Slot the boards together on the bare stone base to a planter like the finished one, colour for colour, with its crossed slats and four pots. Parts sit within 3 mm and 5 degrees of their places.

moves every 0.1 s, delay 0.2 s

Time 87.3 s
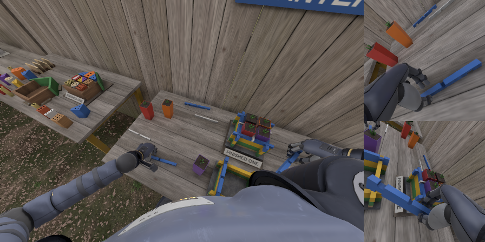C555 R614626290495600504440494580009t514536624i524560625m506560625r490543556l478542551e617552199 L458666307500600500471500404022t514471625i524435625m506435625r490460566l478461560e385606237

R450500471500478501500e501467511
R456502474500481501500e505466520
R469514481499486501500e513479528
R483529490499492501500e519502528
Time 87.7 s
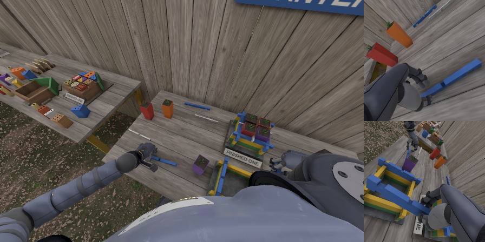C555 R591625276494600500416495554009t514536624i524559625m506560625r490543556l478542551e617533201 L458666307500600500471500404022t514471625i524435625m506435625r490460566l478461560e385606236

R493533496
R499529499500499500500
R500519499
hold
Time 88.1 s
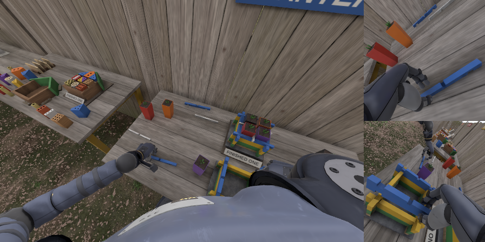C555 R581635270493600499409495542009t514536624i524559625m506560625r490543556l478542551e623531212 L458666306500600500471500404022t514471625i524435625m506435625r490460566l478461560e385606236

R499500500
hold
hold
R501501500500501502500 L501503500
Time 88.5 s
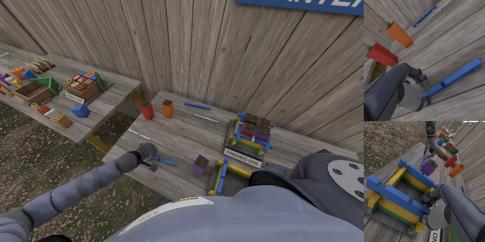C555 R581640270494600499409495542009t514536624i524559625m506560625r490543556l478542551e625535215 L458666307500600500471500404022t514471625i524435625m506435625r490460566l478461560e385606236

R500503500501501503500 L501508500
R500506500501501503500 L500510499
R500509500 L500509499
R500510500 L500506500
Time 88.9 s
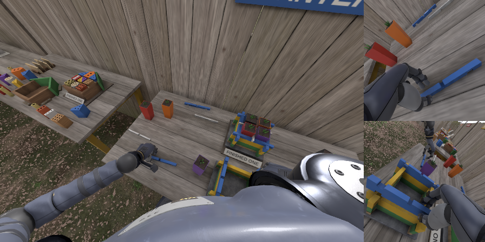C555 R581641270491600499410492542009t514536624i524559625m506560625r490543556l478542551e625537213 L458668307500600500471500404022t514471625i524435625m506435625r490460566l478461560e386607236

R500510500
R500510500
R500511500
R500509500
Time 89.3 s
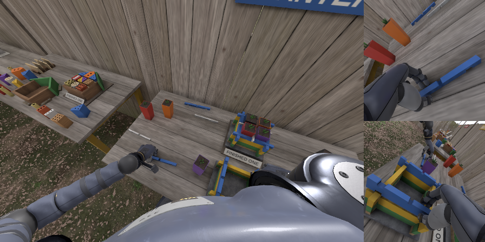C555 R581645270490599500410491543009t514536624i524559625m506560625r490543556l478542551e626541214 L458670307500600500471500404022t514471625i524435625m506435625r490460566l478461560e386608236

hold
hold
R500501500t502514496m500493497
R500500500t501506498i499496499m500497499
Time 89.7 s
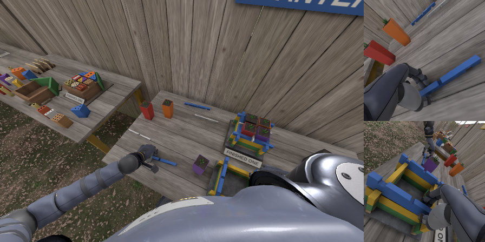C555 R581648270490599500410491543009t514536624i524559625m506560625r490543556l478542551e627543215 L458670307500600500471500404022t514471625i524435625m506435625r490460566l478461560e386608236

R500500500t500499500i500501500m500501500
R500500500t500499500i500502500m500502500
Rt500498500i500503500m500503500
Rt500497500i500504500m500504500
R500497500t500497500
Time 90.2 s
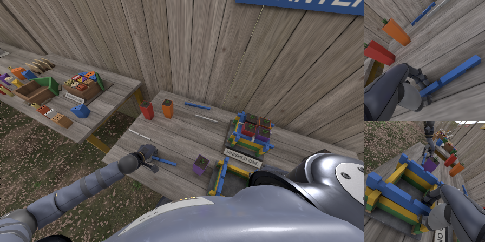C555 R581647270490599500410491543013t514534624i524561625m506562625r490543556l478542551e626542214 L458670307500600500471500404022t514471625i524435625m506435625r490460566l478461560e386608236

R500495500t500497500m500501500r500499502l500499501 L500500500
Rt501497500i500501500m500501500r500496503l501497503
Rr500499505l501498505
Rr500499503l500499503
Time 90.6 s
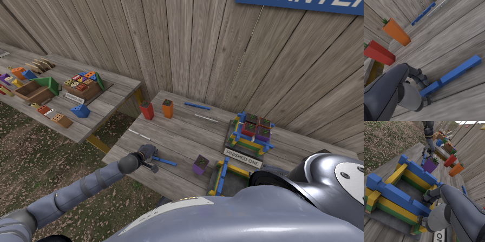C555 R581646270490599500410491543020t514530624i524565625m506565625r490542557l478541552e626542214 L458670307500600500471500404022t514471625i524435625m506435625r490460566l478461560e386608236

Rr500501505l500500502
Rt500504500i500496500m500497500r500499506l500500504
Ri500495500m500496500
Rt500504500i500495500m500496500
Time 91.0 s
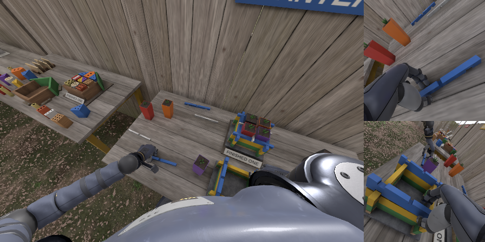C555 R581646270490599500410491543022t515529624i524565625m506566625r490541563l478539556e626541214 L458670307500600500471500404022t514471625i524435625m506435625r490460566l478461560e386608236

Rt500503500i500495500m500496500
Rt500503500i500499500m500496500
Rt500503500m500496500
Rt501505499i499496499m500498499r500500499
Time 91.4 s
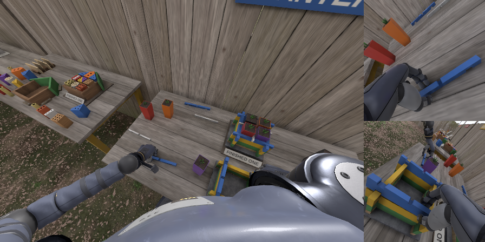C555 R581646270490599500410491543012t515533624i524560626m506560625r490540566l478539559e626541214 L458670307500600500471500404022t514471625i524435625m506435625r490460566l478461560e386608236

Rt502516494i498489496m499493496r500500497l501500498
Rt503527488i497484494m499488493
R500500500t503528487i497484494m499487493r500500497l501501497
Ri497484494m500487494r500500497
Rr500500497l500500498
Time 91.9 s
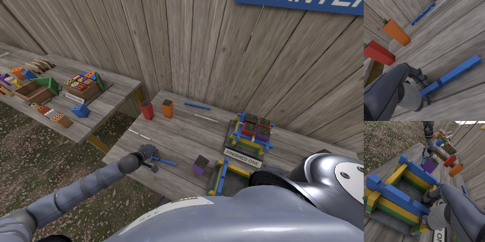C555 R581646270490599500410491543009t515535624i524559625m506559624r490540564l479539558e626541214 L458670307500600500471500404022t514471625i524435625m506435625r490460566l478461560e386608236

Rm499487494r500500497l500500498
Rr500500497l500500498
hold
Rr500501497l500501498
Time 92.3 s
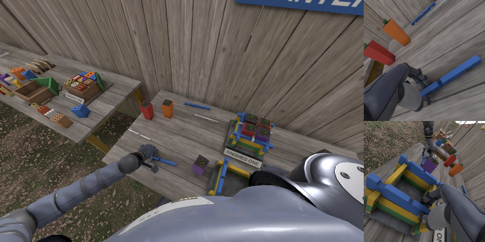C555 R581646270490599500410491543008t515536624i525558625m507559625r490540561l479540555e626541214 L458670306500600500471500404022t514471625i524435625m506435625r490460566l478461560e386608236

hold
hold
Rr499501499l500501499
hold
hold
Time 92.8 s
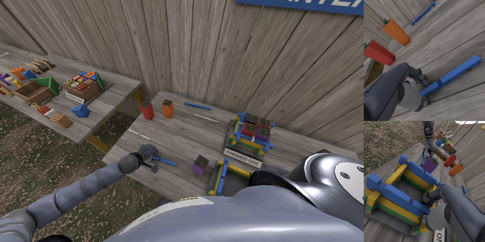C555 R581646270490599500410491543008t515536624i525558625m506559625r490541557l478542552e626541214 L458670307500600500471500404022t514471625i524435625m506435625r490460566l478461560e386608236

R500502500r500502499l500500499
R500504500501500500500
R500505500
R500507499501500499500
R500508500502500499500
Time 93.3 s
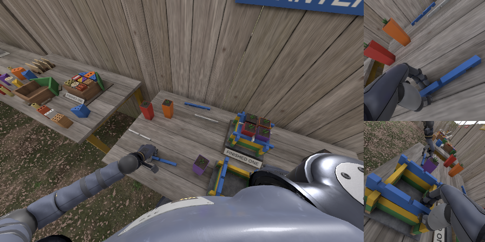C555 R581647270490599501410490543008t515536623i525558625m506559624r490543556l478542551e626542214 L458670307500600500471500404022t514471625i524435625m506435625r490460566l478461560e386608236

R501509500
R501508500
R501508500
hold
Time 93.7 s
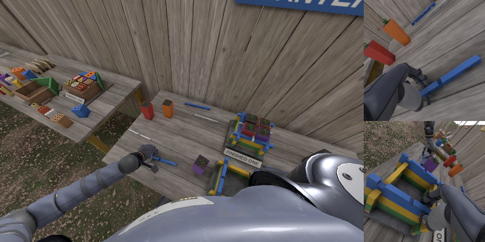C555 R581648270491600503410490543008t515536623i525558625m506559624r490543556l478542551e626543213 L458670307500600500471500404022t514471625i524435625m506435625r490460566l478461560e387608236

R501508500
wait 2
R501503500t503521492i497488496m500490496 L501501501500499500500t501495499i500503500m500504500
R501500500t501507498i499496499m500497499 L501502501t501494499
Rt500499500i500501500m500501500 Lt500495500i500504500m500505500
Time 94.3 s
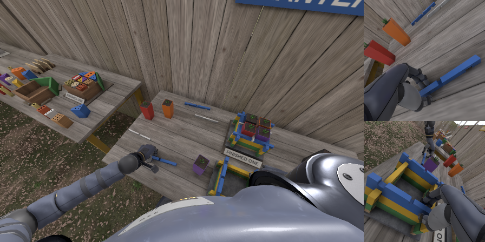C555 R581648270491600503410490543008t514536623i525558625m506559624r490543556l478542551e626543213 L458670307500600500471500404022t514471625i524435625m506435625r490460566l478461560e387608236

R501498501t500498500i500502500m500502500 Lt500497500i500504500m500505500
R502486502t500497500i500503500m500503500 Lt500499500i500504500m500505500
R504474507501502500500t500496500i500503500m500503500e495479496 Lt500502500i500504500m500499500
R514470522500505499500t500493500i500508499m500507500r500498504l501498504e497482499 Li500504500
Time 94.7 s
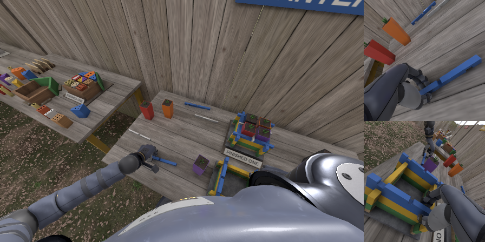C555 R581647270491600502410491543013t514533623i525561626m506562625r490543556l478542551e625543212 L458671307500600500472500404012t515467624i524440625m506440626r490460566l478461560e387608236

R526471539500509499500i499506499m500505500r500499503l500499503e501491507 Lt500493498i499501499m500504498l501500499
R532474551500511500500t500496501r500498507l501498506e507496515 Lt501485496i499503499m500508498r500500497l501500497
R534476557499513500500r500499504l500500503e511497524 Lt502480494i498506498m500510497
R531476559499514499500r500500504l500500503e512496530 Lt502483494i499507497r500500497
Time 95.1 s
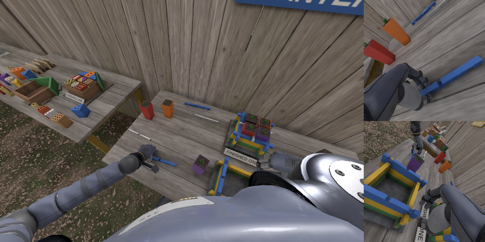C555 R590633283492600504415491551026t514527623i524568625m506568625r490542559l478540554e625536213 L458671307500600500472500404011t515467624i524441625m506441625r490460566l479461559e387608236

R526476558500514499500t501500500r500500502l500500502e511495530 L500499500i499509497m499510496r500500497l500500498
R521478556500514499500r500500502 L500492499i499508497l501500498
R517481555500514499500r500500502 L499484499r500500497l501500498
R513489555500515499500r500500502l501500501 L499480501r500499497l500499498
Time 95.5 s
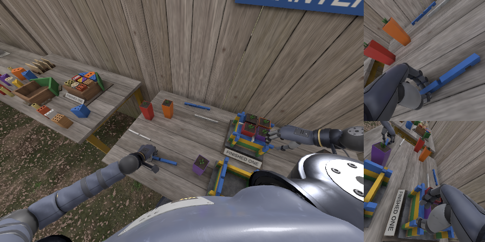C555 R602623308493600504427493568027t515526624i524568625m506568625r490541564l478540558e629534224 L458671306500600500472500404009t515465624i524441625m507442626r490460562l479460556e387608235

R509496556500515499500r500499501 L500482501e494494505
R504500555500515498500 L501490500r500499497l500500498e495496504
R499501552500515498500 Ll500499498
R493503550500515499500
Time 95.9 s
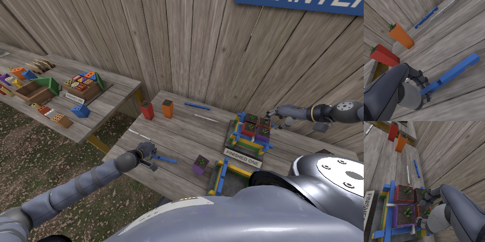C555 R607619333495600504444494582027t515526624i524568625m506568625r490540566l479539559e633533242 L458663307500600500472500404009t515466624i524441625m506442626r490459559l479459554e385606237

R488507548500514499500 L499500500
R483514544500514499500 Lt501484495r500499499l500499499
R481520541500513499500
R477524540500513499500
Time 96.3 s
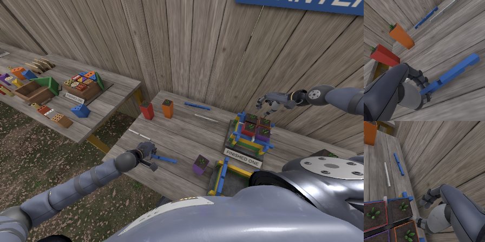C555 R604621354497600503463496593027t515526624i524568625m506568625r490540566l479539559e633535262 L458662307500600500472500404009t515466624i524441625m506442626r490459557l478459552e384605237

R473525539500514499500 Lm499509495r499498499
R468525538500514499500
R463524538500514498500
R458525536499514498500
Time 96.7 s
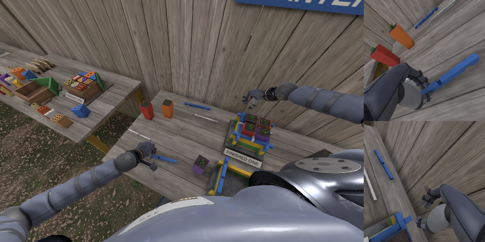C555 R592631372498600503483497598027t515526624i524568625m506568625r490540566l479539559e630553277 L458662307500600500472500404009t515466624i524441625m506442625r490457556l478458551e384605237

R454525535500514499500
R449525533500513499500
R445524531500513498500
R440525530499514498500
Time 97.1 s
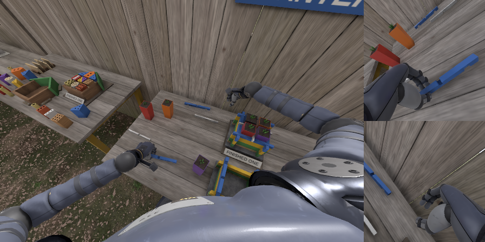C555 R574642387498600501504499600027t515526624i524568625m506568625r490540566l479539559e618577292 L458662306500600500472500404009t515466624i524441625m506443625r490457555l478458551e384605237

R437525529499513499500
R442527523500511499500
R454529517501508498500
R473529509501504499500
